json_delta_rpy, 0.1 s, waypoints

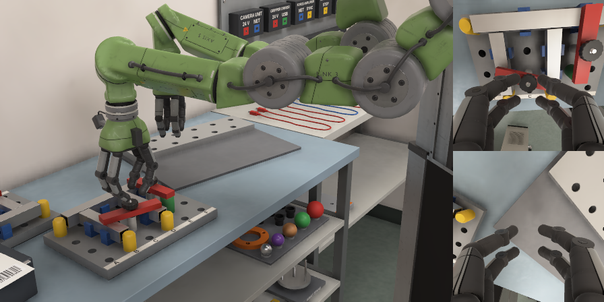R 388 -461 125, 0 0 -100, -37 -93 0, 28, tips 18 -22 147, 18 22 146, -18 22 146, -18 -22 147. L 527 -171 114, 0 0 -100, -87 -50 0, 23, tips 18 20 146, 18 -19 147, -18 -19 147, -18 19 147. Base. Camera 603 868 606, -24 -90 -38, -96 26 -2

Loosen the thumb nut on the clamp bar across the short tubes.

{"right": {"position": {"x": 0.0, "y": -0.3, "z": 0.0}, "thumb": {"thumb_x": 0.0, "thumb_y": -0.7, "thumb_z": -0.1}, "index": {"index_x": 0.0, "index_y": -1.1, "index_z": 0.2}, "middle": {"middle_x": 0.0, "middle_y": 0.7, "middle_z": 0.6}}, "left": {"position": {"x": -0.4, "y": 0.5, "z": -17.3}, "thumb": {"thumb_x": 0.0, "thumb_y": 0.1, "thumb_z": 0.0}, "index": {"index_x": 0.0, "index_y": -0.4, "index_z": 0.1}, "middle": {"middle_x": 0.0, "middle_y": -0.4, "middle_z": 0.1}, "ring": {"ring_x": 0.0, "ring_y": 0.4, "ring_z": 0.1}}}
